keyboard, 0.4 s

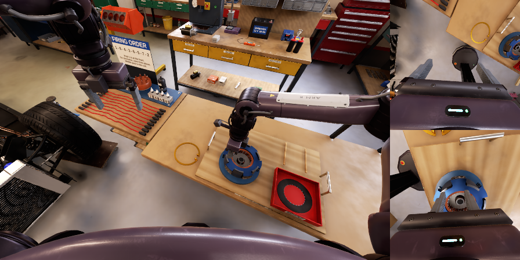R 164 565 326, 0 100 0, 43 0 90, 46. L -228 290 327, 0 100 0, 100 0 -3, 110. Base. Camera 695, 0 78 62, 100 0 0

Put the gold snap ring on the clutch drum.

R> a90 f5 w20 L> a2
